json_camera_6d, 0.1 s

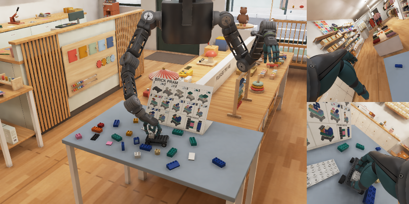R -7 181 1743, 3 88 48, 97 9 -22, 43, tips 15 18 124, 24 76 126, 6 76 125, -10 41 59. L 624 -225 1614, -2 100 9, 8 -9 99, 96, tips 15 12 123, 21 -106 124, 4 -106 125, -13 -107 122. Base. Camera 959, -2 -91 -42
{"right": {"position": [-0.007, 0.181, 1.743], "rotation": [0.236, -0.471, 0.850, 0.971, 0.085, -0.222], "gripper": 0.043, "thumb": [0.015, 0.018, 0.124], "index": [0.024, 0.076, 0.126], "middle": [0.006, 0.076, 0.125], "ring": [-0.010, 0.041, 0.059]}, "left": {"position": [0.624, -0.225, 1.614], "rotation": [-0.996, -0.026, 0.083, 0.085, -0.088, 0.993], "gripper": 0.096, "thumb": [0.015, 0.012, 0.123], "index": [0.021, -0.106, 0.124], "middle": [0.004, -0.106, 0.125], "ring": [-0.013, -0.107, 0.122]}, "base": [0.000, 0.000, 0.000]}

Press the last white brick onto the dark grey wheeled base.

{"right": {"position": [-0.007, 0.164, 1.735], "rotation": [0.236, -0.471, 0.850, 0.971, 0.085, -0.223], "gripper": 0.047, "thumb": [0.015, 0.015, 0.124], "index": [0.024, 0.079, 0.125], "middle": [0.006, 0.079, 0.125], "ring": [-0.010, 0.040, 0.064]}, "left": {"position": [0.624, -0.225, 1.614], "rotation": [-0.996, -0.026, 0.083, 0.085, -0.087, 0.993], "gripper": 0.096, "thumb": [0.015, 0.012, 0.123], "index": [0.021, -0.106, 0.124], "middle": [0.004, -0.106, 0.125], "ring": [-0.013, -0.107, 0.122]}, "base": [0.000, 0.000, 0.000]}
